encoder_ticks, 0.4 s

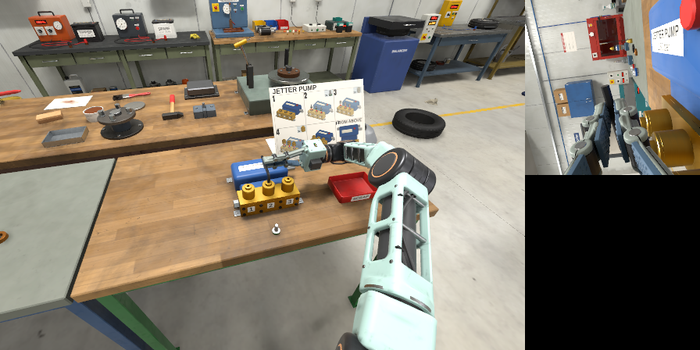R joints 29 76 31 52 48 101 -39, 605 91 1021, -21 98 1, 13 4 -99, 8. Torso joints 341. Base. Camera 5 132 1486, 76 -2 -65, -3 -100 0
2380,2914,2402,2644,2593,3202,1601,8,341,0,0,2048

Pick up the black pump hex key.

2362,2936,2385,2606,2597,3214,1697,0,341,0,0,2048
